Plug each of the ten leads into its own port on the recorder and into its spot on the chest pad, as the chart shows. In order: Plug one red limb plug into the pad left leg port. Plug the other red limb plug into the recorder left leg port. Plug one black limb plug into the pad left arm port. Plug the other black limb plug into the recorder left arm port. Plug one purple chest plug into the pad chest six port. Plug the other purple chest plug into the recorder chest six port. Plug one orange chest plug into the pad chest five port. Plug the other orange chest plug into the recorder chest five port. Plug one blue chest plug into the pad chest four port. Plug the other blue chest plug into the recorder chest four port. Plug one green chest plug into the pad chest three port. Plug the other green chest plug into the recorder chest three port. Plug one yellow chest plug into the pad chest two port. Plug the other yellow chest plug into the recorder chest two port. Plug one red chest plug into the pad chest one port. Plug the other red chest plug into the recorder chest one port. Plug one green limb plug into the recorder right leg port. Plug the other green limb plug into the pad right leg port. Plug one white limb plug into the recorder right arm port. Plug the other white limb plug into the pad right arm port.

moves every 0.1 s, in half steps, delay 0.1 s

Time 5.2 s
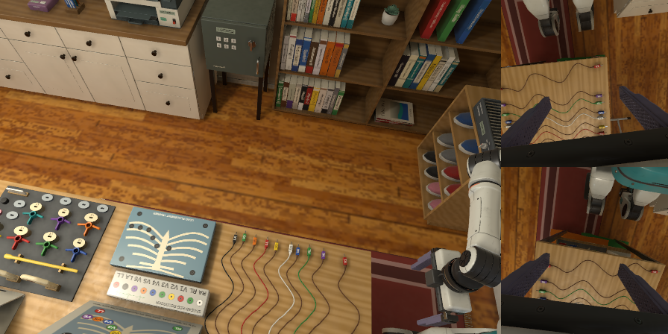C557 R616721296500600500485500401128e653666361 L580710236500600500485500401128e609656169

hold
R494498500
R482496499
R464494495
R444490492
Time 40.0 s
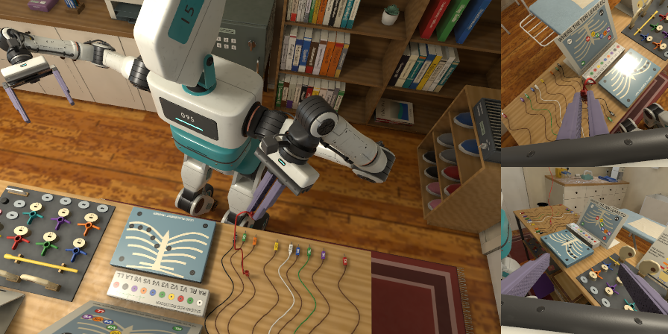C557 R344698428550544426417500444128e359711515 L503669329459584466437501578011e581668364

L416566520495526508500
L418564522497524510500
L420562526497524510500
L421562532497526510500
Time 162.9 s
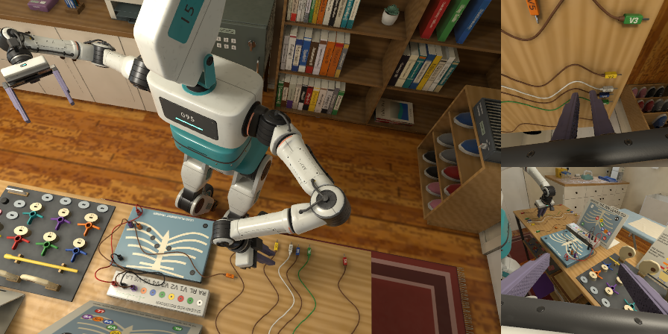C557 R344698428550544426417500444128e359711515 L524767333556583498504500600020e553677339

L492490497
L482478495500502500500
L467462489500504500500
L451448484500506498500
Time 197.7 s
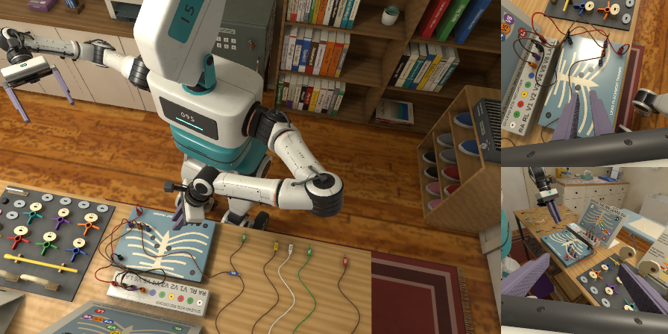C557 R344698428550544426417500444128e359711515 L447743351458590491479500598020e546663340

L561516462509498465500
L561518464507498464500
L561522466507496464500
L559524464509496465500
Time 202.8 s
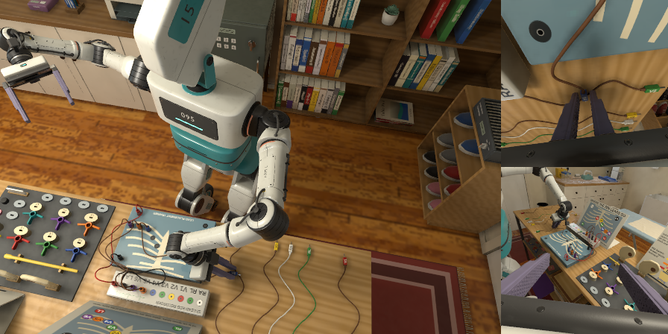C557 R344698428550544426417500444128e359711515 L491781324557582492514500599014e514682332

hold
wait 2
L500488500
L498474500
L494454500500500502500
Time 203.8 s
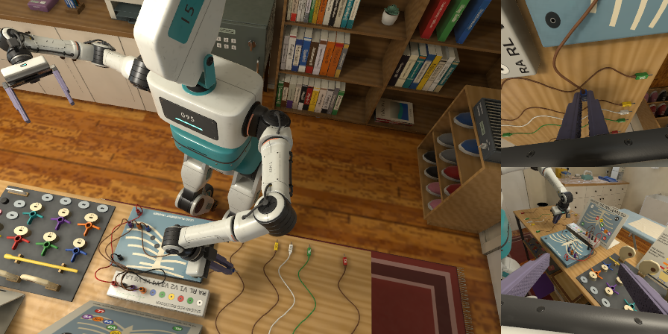C557 R344698428550544426417500444128e359711515 L488767324552585493514500599011e519674333

L444414492504496530500
L440414492506496533500e529462512
L440414492504496532500
L434420493504496530500
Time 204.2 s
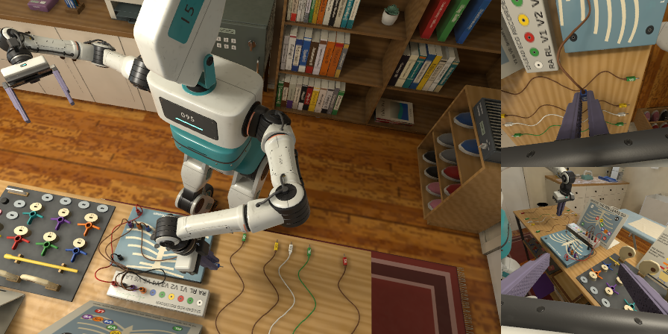C557 R344698428550544426417500444128e359711515 L477747322533594496511500599011e527665335

L428428497504498530500
L418440500504498532500
L407450505502496532500
L397462508502496532500
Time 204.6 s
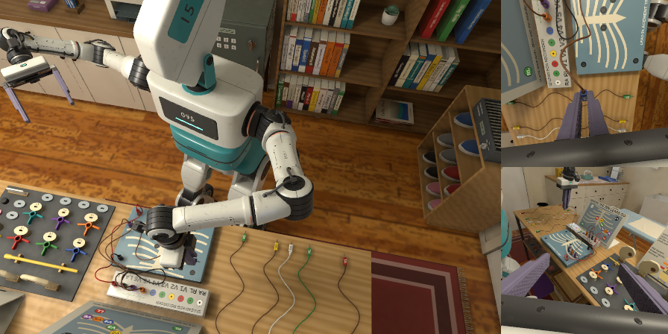C557 R344698428550544426417500444128e359711515 L461731321510600499509500600011e528661337

L391468508501496534500e472496500
L391472510503496534500e472498500
L393472510501498534500
L401488509501498534500
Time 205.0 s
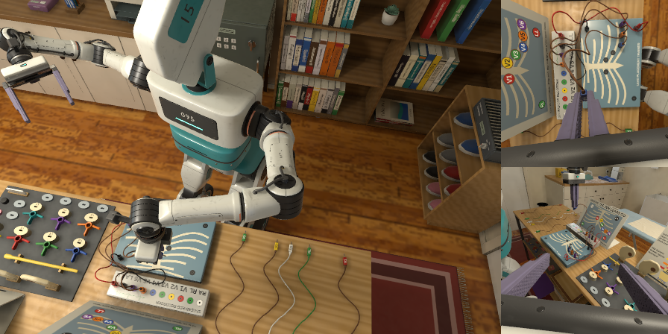C557 R344698428550544426417500444128e359711515 L438723323485599501506500600011e521660337

L410506503501496534500
L428532497501496534500
L447552490501496534500
L476562478499496534500
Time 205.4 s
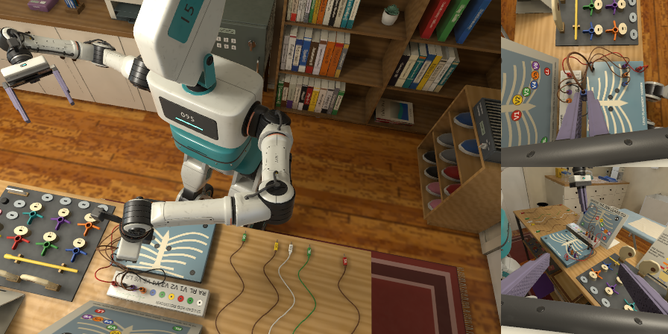C557 R344698428550544426417500444128e359711515 L418724324462592502504500600011e518665335

L505560466499496534500
L534550452502498532500
L552540444502498532500
L554538448500496528500
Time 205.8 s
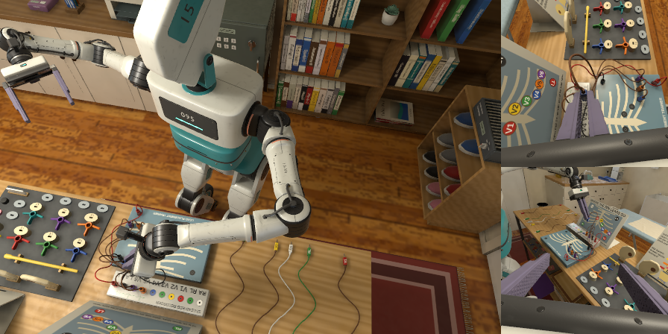C557 R344698428550544426417500444128e359711515 L417736317440580501502500600011e531679332

L547538459499498520500e563542515
L530542474499498512500e537530511
L517548485502498506500e516526505
L509552493
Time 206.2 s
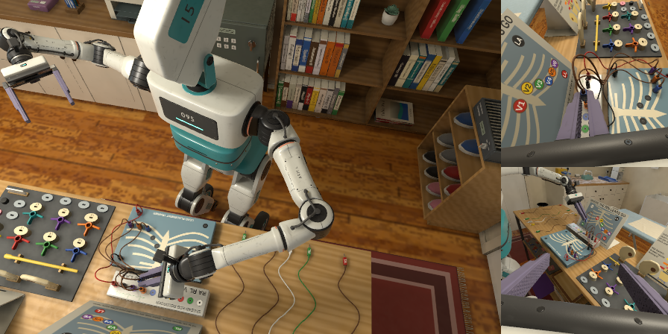C557 R344698428550544426417500444128e359711515 L427745308428569500500500600011e546689335

L504550496500500502500
L504546500
L504540500
L502528500
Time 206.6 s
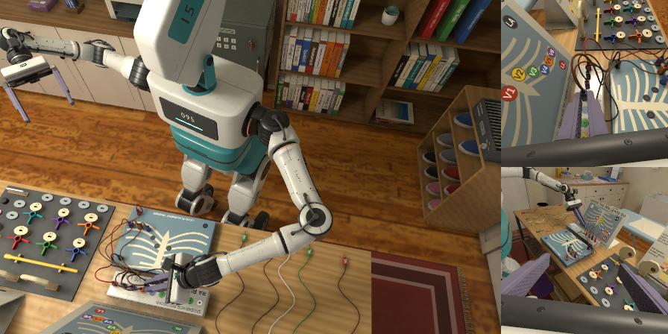C557 R344698428550544426417500444128e359711515 L429756307426568500500500600011e546695335

L500518500
hold
hold
hold
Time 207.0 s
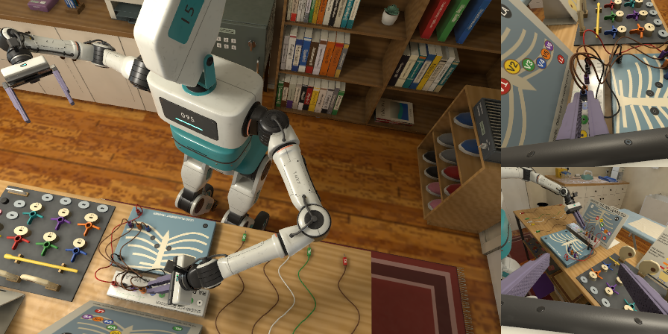C557 R344698428550544426417500444128e359711515 L429760307427568500500500600011e546697336

L502506500
L504510498
L504514494500500502500
L504516494
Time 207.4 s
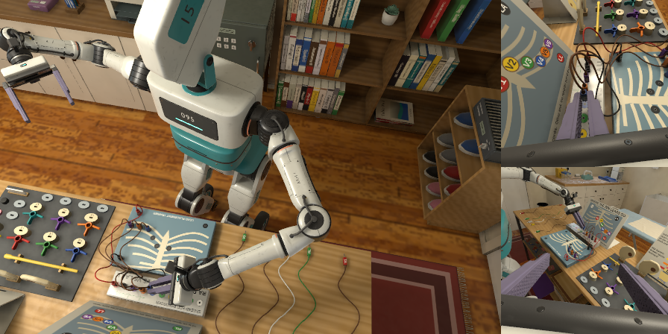C557 R344698428550544426417500444128e359711515 L429761307426568500500500600011e546697336

L502518496
L498514498
L494512502
L494514502
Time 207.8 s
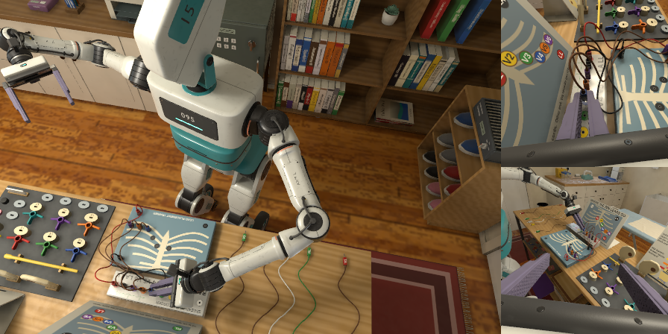C557 R344698428550544426417500444128e359711515 L429765306426567500500500600011e546699336

L498516500
L500518500
L500524500
L500526500
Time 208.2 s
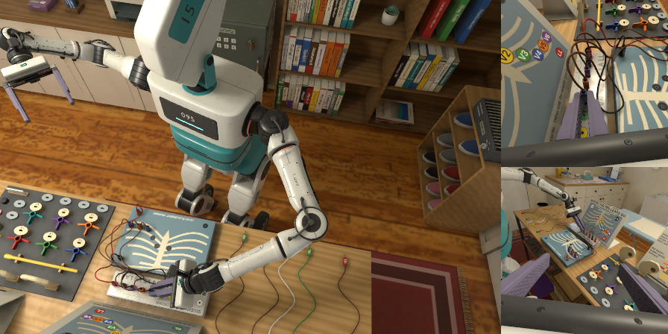C557 R344698428550544426417500444128e359711515 L429767306426567500500500600011e545701336

L502526500
L502526500
L500520500
hold
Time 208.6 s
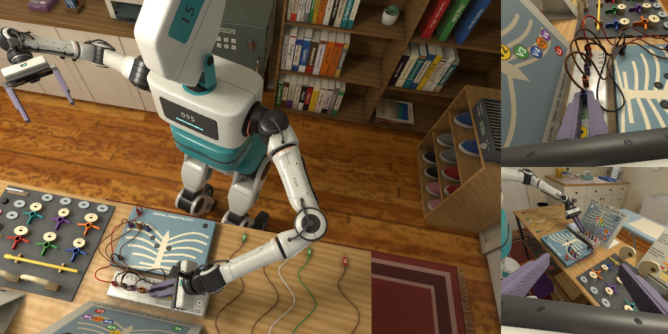C557 R344698428550544426417500444128e359711515 L429769306425566500500500600011e545703336

hold
L502506500
L502496500
L500494500
hold
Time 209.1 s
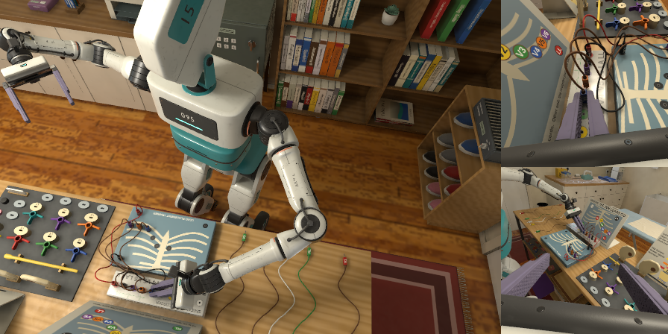C557 R343698428550544426417500444128e359711515 L429769306426567500500500600011e545702336

hold
hold
L502498500
L502500500500500502510
L502502500500500502509
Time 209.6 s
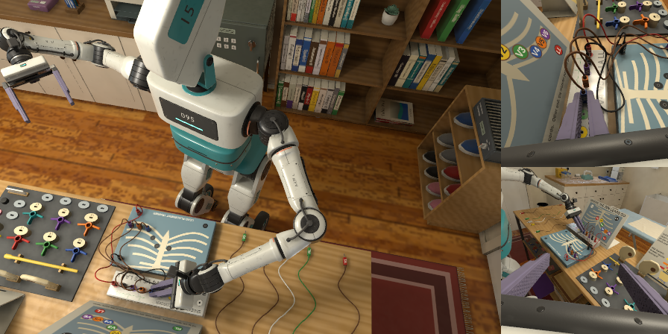C557 R344698428550544426417500444128e359711515 L429769306426567500500500600011e544702336

L502502500500500500500
hold
hold
hold
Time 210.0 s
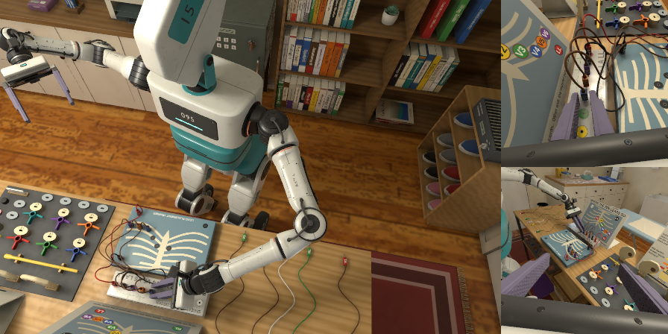C557 R344698428550544426417500444128e359711515 L429769306426567500500500600020e545702336

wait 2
L504496500
L510490501
L518482501
L526474500
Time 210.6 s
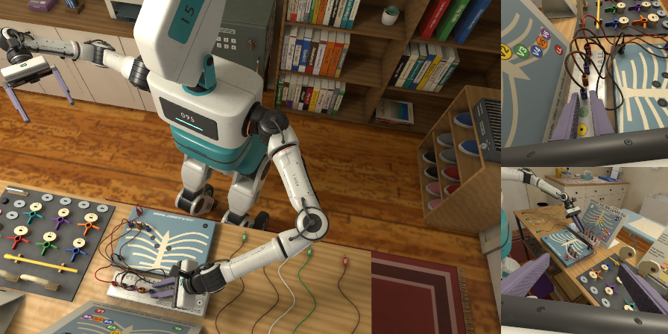C557 R344698428550544426417500444128e359711515 L431768306426567500500500600020e546702336

L532466500
L534460501
L532448500
L528438502e527468510
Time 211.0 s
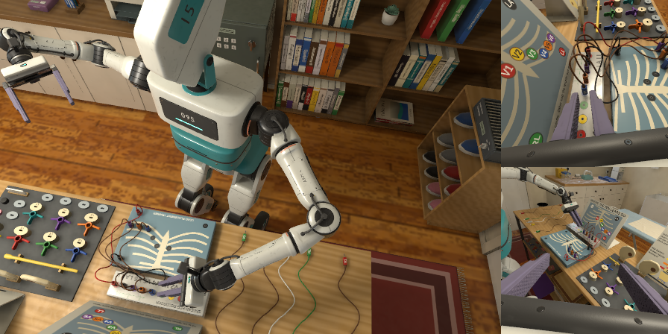C557 R344698428550544426417500444128e359711515 L438760307426567500500500600020e553698338

L524422502500500498500
L520416501
L522426506500496494500
L527446512501492488500
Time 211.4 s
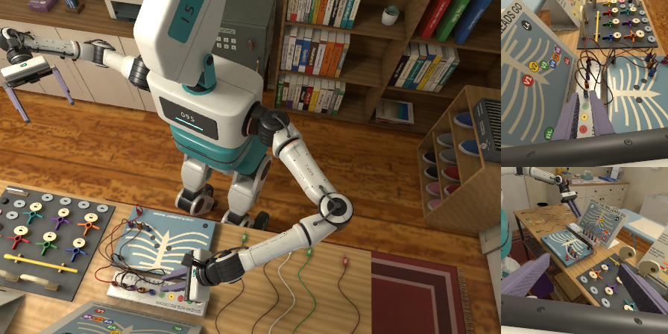C557 R344698428550544426417500444128e359711515 L443743307427568499499500600020e559691341

L533472519503486480500
L536494523504482476500
L538508525504478474500
L540514527504478472500
